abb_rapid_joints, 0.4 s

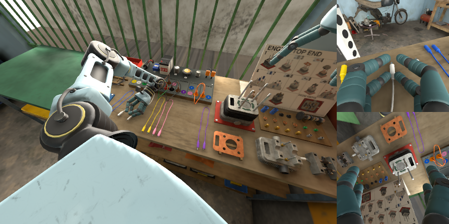R joints 126 -11 -125 24 -39 107 122, 548 -24 1176, 0 0 -100, 0 100 0, 112, tips 19 -66 131, 19 66 131, -19 66 131, -19 -66 131. L joints 95 61 -141 80 -61 115 101, 234 439 854, -95 -5 -32, -5 100 0, 9, tips 19 13 130, 19 -12 130, -19 -11 130, -19 10 130. Torso joints 657. Base. Head 43 54. Camera 108 52 1348, 43 40 -81, 68 -74 0
T_ROB_R: MoveAbsJ [125.7,-11.4,-125.4,23.5,-38.7,107.3,121.5], vmax, fine, tool0;
T_ROB_R: g_MoveTo 111.7;
T_ROB_R: Set_thumb [18.6,-65.9,131.2];
T_ROB_R: Set_index [18.6,65.7,131.2];
T_ROB_R: Set_middle [-18.6,65.7,131.2];
T_ROB_R: Set_ring [-18.6,-65.7,131.2];
T_ROB_L: MoveAbsJ [95.2,60.8,-141.3,79.9,-60.5,114.7,101.5], vmax, fine, tool0;
T_ROB_L: g_MoveTo 8.7;
T_ROB_L: Set_thumb [18.6,13.2,130.3];
T_ROB_L: Set_index [18.6,-11.7,130.0];
T_ROB_L: Set_middle [-18.6,-10.9,130.1];
T_ROB_L: Set_ring [-18.6,10.2,130.2];
Set_torso [657.4];
Set_base [0.0,0.0,0.0];
Set_head [42.6,53.7];

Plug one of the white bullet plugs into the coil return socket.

T_ROB_R: MoveAbsJ [125.8,-11.2,-125.4,24.0,-38.6,107.2,121.7], vmax, fine, tool0;
T_ROB_L: MoveAbsJ [91.5,58.6,-140.8,76.5,-59.1,115.1,100.0], vmax, fine, tool0;
T_ROB_L: g_MoveTo 7.1;
T_ROB_L: Set_thumb [18.6,13.1,131.3];
T_ROB_L: Set_index [18.6,-13.1,131.8];
T_ROB_L: Set_middle [-18.6,-13.4,131.7];
T_ROB_L: Set_ring [-18.6,13.2,131.8];
